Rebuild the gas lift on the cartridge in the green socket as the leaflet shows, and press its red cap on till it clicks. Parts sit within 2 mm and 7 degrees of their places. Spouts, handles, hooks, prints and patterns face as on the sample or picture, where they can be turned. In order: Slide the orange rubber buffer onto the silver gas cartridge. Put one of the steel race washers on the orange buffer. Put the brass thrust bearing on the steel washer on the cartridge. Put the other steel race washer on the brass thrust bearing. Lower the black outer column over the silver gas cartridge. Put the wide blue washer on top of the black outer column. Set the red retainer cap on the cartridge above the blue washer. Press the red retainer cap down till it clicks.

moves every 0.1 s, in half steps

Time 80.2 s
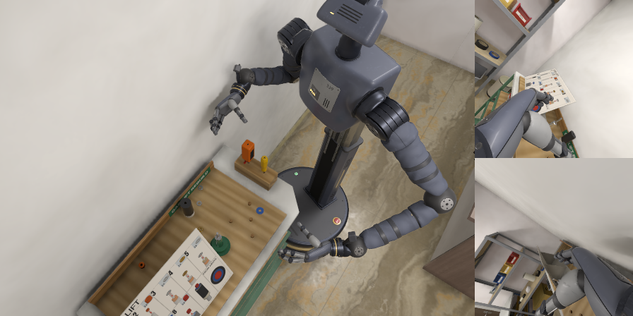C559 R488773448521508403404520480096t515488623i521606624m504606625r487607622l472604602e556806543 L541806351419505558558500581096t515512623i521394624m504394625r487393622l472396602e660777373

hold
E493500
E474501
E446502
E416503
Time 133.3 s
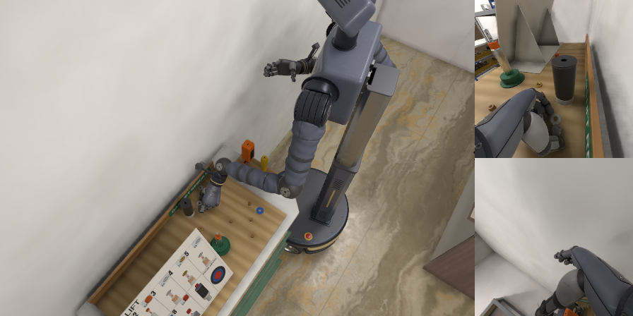C559 R540780516466472410409485539096t515488623i521606624m504606625r487607622l472604602e654794529 L451871411450587502504500600012t518473606i518436608m506456574r490460566l479461560e544807401

Lt499495500i500505500
Li501505500
Lt499498500i500501500
L501504498t500498498i501503498m500500499l500500499
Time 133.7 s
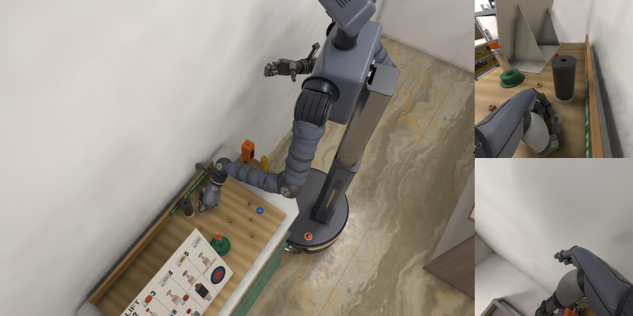C559 R540780516466472410409485539096t515488623i521606624m504606625r487607622l472604602e654794529 L451871412450587502504500600009t518472607i518439608m506457574r490460566l479461560e544807401

L501496498t500495497i501505497m500500497r500500497l500500497
L501482498t500494497i501507497l501500497
L501462498t500496498i501506497m500500497r500500497e501492481
L505446493t499498499i500505498m500500497r500500497l501499498
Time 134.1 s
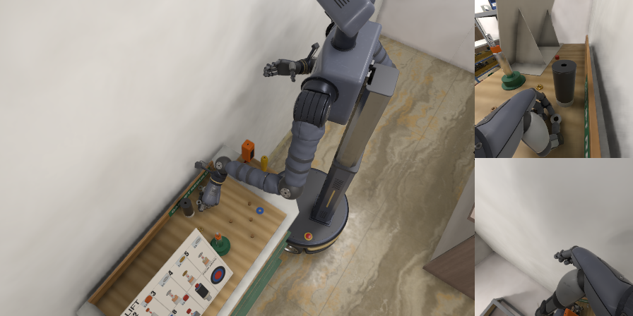C559 R539780516466472410409485539096t515488623i521606624m504606625r487607622l472604602e654794530 L451867411450587502504500600008t518470607i518438609m506456571r490460563l479461557e545806399

L511426483500496500500t499499499i500504498m500500497l500500498
L519412469500490500500i501504498m500500497r500499497l500500498
L530414452500484500500t500499498l500499498e522482462
L540422439500480500500t500498498i501505497m500499498e526478459
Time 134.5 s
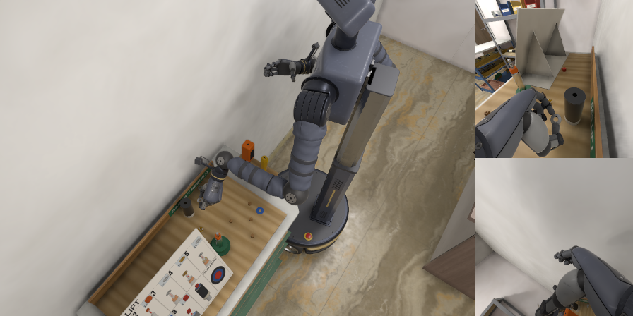C559 R539780516466472410409485539096t515488623i521606624m504606625r487607622l472604602e654794530 L456850405450587498497500600008t518471607i518438608m506456567r490459560l479460554e549803391

L546430430500476500500t500497498m500499498r500499498l500499499e531478461
L550438425500474500500i501506497m500499497l500499498e533480466
L551444422498474499500t500496498i501507497r499499498
L552448420498476499500t500495497m500500498
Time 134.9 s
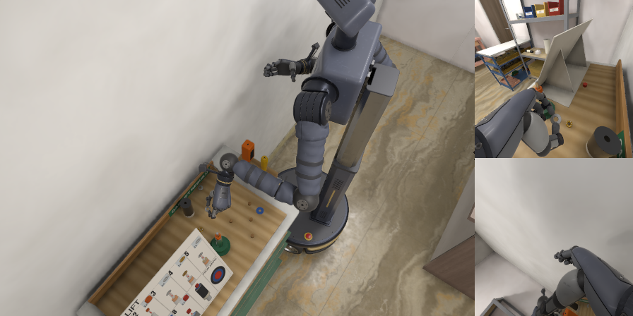C559 R539780516466472410409485539096t515488623i521606624m504606625r487607622l472604602e654794529 L467836388451587489479500598009t518471607i518438608m506455564r490458558l478458552e557798383

L553452418500480500500r500499498l500500499
L552458420500482500500e550470468
L547468428498488499500r500499499e546470471
L537480442498494499500t500496498i501506497e542474481
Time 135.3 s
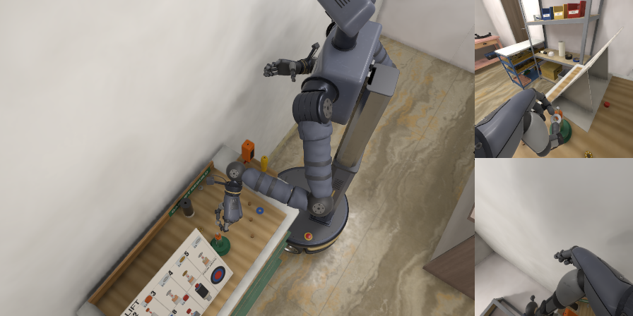C559 R539780516466472410409485539096t515488623i521606624m504606625r487607622l472604602e654794530 L477827373453587484467500594009t518470607i518438609m506455563r490458556l478458551e567792377

L523500464t500499498i501505497e532486491
L511516483i501504498m500500501r500500501l501500501e518496499
L504514495m500500502r500501502l501501502
L501506498t500499499m500501503r500501503
